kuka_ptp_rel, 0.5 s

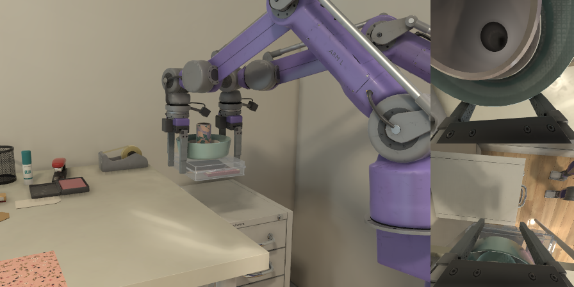R joints -35 55 101 -9 81 -54, 543 211 799, 7 -4 -100, -100 0 -7, 80. L joints 18 41 112 0 82 72, 543 380 797, -1 4 -100, -100 0 1, 80. Torso joints 272. Camera -563 806 1103, 88 -43 -20, -44 -90 1

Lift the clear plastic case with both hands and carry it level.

R: PTP_REL {A1 8.22, A2 -0.79, A3 1.80, A4 1.50, A5 -1.24, A6 -8.79}
L: PTP_REL {A1 -8.72, A2 4.97, A3 -2.87, A4 -1.29, A5 0.25, A6 9.43}
